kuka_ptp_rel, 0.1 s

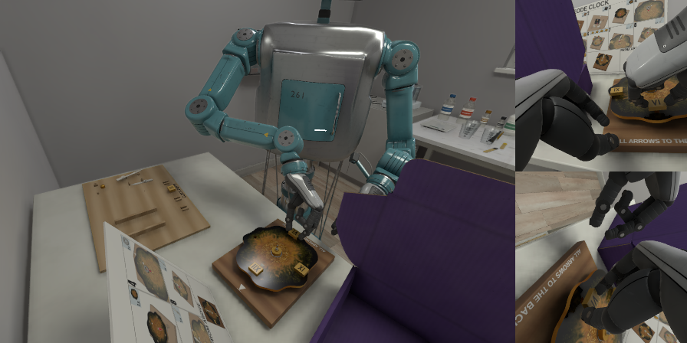R joints 58 17 -82 98 18 -63 16, 491 21 867, 40 -23 -89, 49 87 0, 11, tips 15 29 124, 15 66 126, 7 44 66. L joints 6 19 -15 114 31 -52 24, 470 115 881, 15 -53 -84, -97 6 -22, 5, tips 15 -32 124, 16 -61 125, 6 -44 75. Torso joints 340. Base. Camera 953 16 1288, -85 -18 -50, -24 97 5

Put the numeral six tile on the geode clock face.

R: GRIP(0.0)
L: GRIP(5.5)
